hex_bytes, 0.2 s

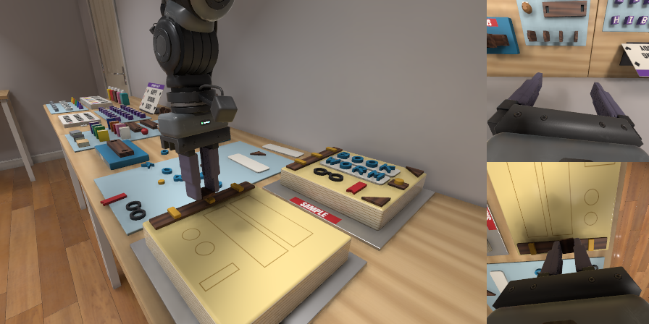R -68 193 356, 5 100 -6, -69 -1 -72, 25. L -308 20 1224, 0 100 0, -50 0 87, 94. Base. Camera 287, 0 39 92, 100 1 0

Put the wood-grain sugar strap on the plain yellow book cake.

AB38138178137B2864C14800800800800800800000800800800
